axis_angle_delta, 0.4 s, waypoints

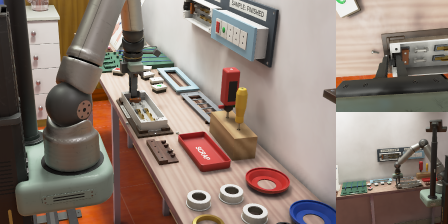R 305 403 43, 0 0 -100, 1 -100 0, 18. Base. Camera -50 -1048 619, 29 87 -40, 95 -31 3

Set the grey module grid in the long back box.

position: 1.5 -0.8 3.0; rotation: 0.04 -1.00 0.02 1.4
base: 0.0 0.0 0.0
